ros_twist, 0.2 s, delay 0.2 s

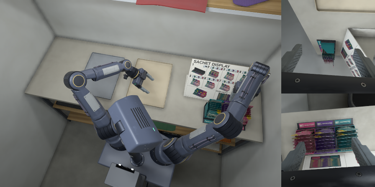R 419 -464 320, -24 -2 -97, -10 99 0, 83. L 420 59 208, 0 -70 -71, 100 0 0, 92. Base. Camera -159 -134 1305, 41 19 -89, 32 -95 -5

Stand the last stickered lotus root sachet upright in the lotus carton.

finished: true
